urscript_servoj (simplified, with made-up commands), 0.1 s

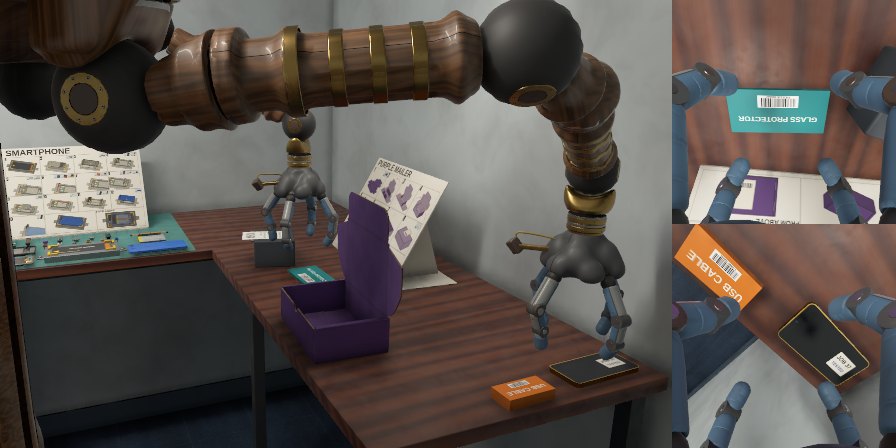R joints 45 100 -119 78 107 -64 36, 781 -404 97, 0 0 -100, 99 -17 0, 119, tips 0 -69 179, 70 0 179, 0 70 179, -70 0 178. L joints 48 108 -120 104 101 -57 -5, 672 305 116, 0 1 -100, -60 80 0, 123, tips 0 72 179, 71 0 179, 0 -71 179, -71 0 179. Torso joints 345. Base. Camera -110 -957 538, 56 79 -25, 82 -58 1
right: servoj([0.7928, 1.7367, -2.0828, 1.3594, 1.8668, -1.1146, 0.6247])
right: rq_move(99)
right: set_thumb([0.000, -0.069, 0.179])
right: set_index([0.070, 0.000, 0.179])
right: set_middle([0.000, 0.070, 0.179])
right: set_ring([-0.070, 0.000, 0.178])
left: servoj([0.8397, 1.8769, -2.0949, 1.8172, 1.7688, -1.0008, -0.0928])
left: rq_move(94)
left: set_thumb([0.000, 0.072, 0.179])
left: set_index([0.071, 0.000, 0.179])
left: set_middle([0.000, -0.071, 0.179])
left: set_ring([-0.071, 0.000, 0.179])
set_torso([0.345])
set_base([0.000, 0.000, 0.0000])

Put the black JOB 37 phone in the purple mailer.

right: servoj([0.7944, 1.7397, -2.0828, 1.3662, 1.8650, -1.1123, 0.6295])
right: rq_move(98)
left: servoj([0.8430, 1.8779, -2.0945, 1.8205, 1.7681, -0.9989, -0.0929])
left: rq_move(93)
left: set_index([0.072, 0.000, 0.179])
left: set_middle([0.000, -0.072, 0.179])
left: set_ring([-0.072, 0.000, 0.179])
set_base([0.007, -0.005, 0.0048])
